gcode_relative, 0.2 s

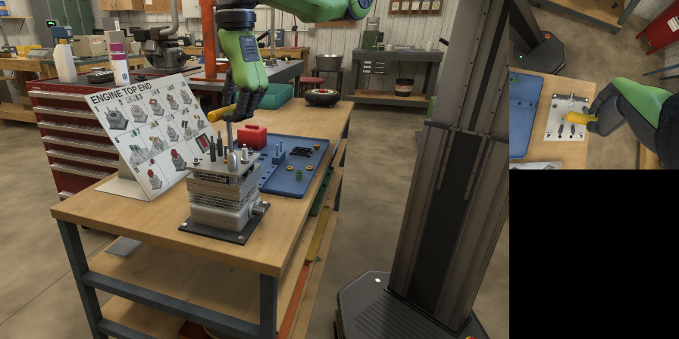R 634 -169 1099, 7 -57 -82, -9 81 -58, 14, tips 13 30 124, 20 58 125, 4 60 125, -12 62 121. Base. Camera 958 321 1240, -55 -72 -42, -79 61 -1

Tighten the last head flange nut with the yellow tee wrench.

G91 G1 X0.0 Y0.0 Z0.0 A0.0 B0.0 C0.0 S0.1
M100 (middle) 0.0 -0.4 -1.1
M100 (ring) 0.1 1.2 -0.1
